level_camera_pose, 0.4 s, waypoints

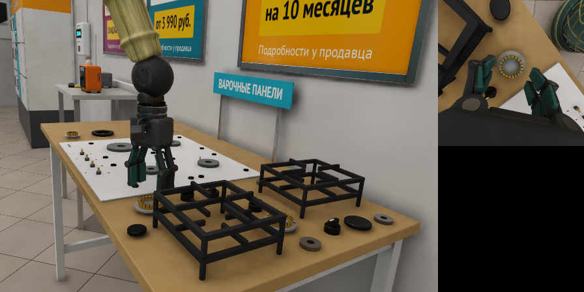R -134 275 731, 0 100 0, -87 0 48, 69. Base. Camera 344, 2 24 97, 100 -7 0
R466569433500600500413500548069 B500500500

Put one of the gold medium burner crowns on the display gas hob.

R467579433501600500413500548069
